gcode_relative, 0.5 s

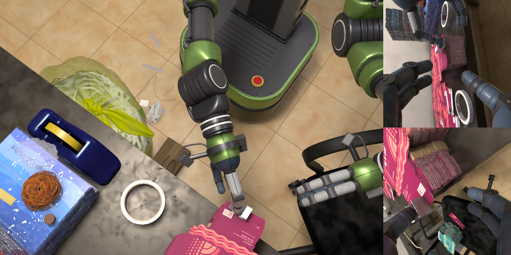R 687 312 57, 40 54 -74, -44 -60 -67, 57, tips 0 -38 146, 12 35 146, -12 36 146. L 610 428 100, 77 -56 -31, -25 17 -95, 39, tips 0 29 145, 12 -27 146, -12 -27 147. Camera 842 321 836, -27 -20 -94, -60 80 1

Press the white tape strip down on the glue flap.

T1 G91 G1 X1.0 Y6.7 Z5.4 A0.0 B0.0 C0.0 S54.9
T1 M100 (thumb) 0.0 1.2 0.0
